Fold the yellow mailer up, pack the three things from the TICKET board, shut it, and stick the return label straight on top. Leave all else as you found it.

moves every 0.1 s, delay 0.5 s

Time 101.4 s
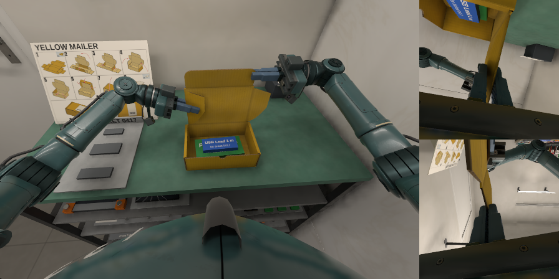C547 R527556361400499493507531405002e595571292 L492586362594535506493500600009e406580292 E503547

R499505494521500500500
R499506495522500501500e502505495
R499507495522501501500
R499507495521501501500
R499507496521500500500
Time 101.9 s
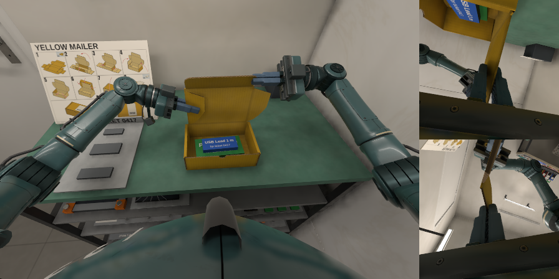C547 R528557358400499492505563422002e595575289 L492586362594535507493500600009e406580292 E503547

R498507497521500500500
R498508497522500500500
R499508497522501501500
R499508498521501501500
R498508499521500501500
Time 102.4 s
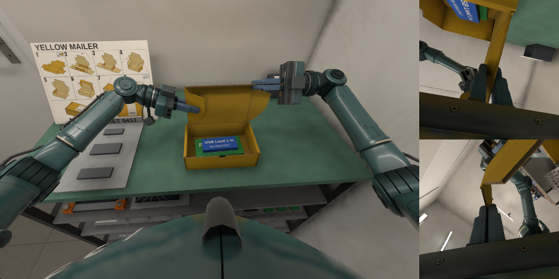C547 R528560355400499493503586450002e596579287 L492586362594535507493500600009e406580292 E503547

R498508500521500500500
R498508500521500500500
R499508500521501501500
R499508500521501501500
R498508501521501501500
